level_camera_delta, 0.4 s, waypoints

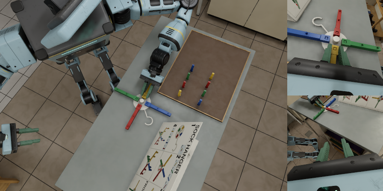R -485 887 197, 78 58 25, 31 0 -95, 37. L -29 1033 441, -38 60 -71, -88 1 48, 21. Base. Camera 1058, -3 92 39, 100 4 0

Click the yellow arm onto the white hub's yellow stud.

R500500500 L500501500500500499516 B500500500
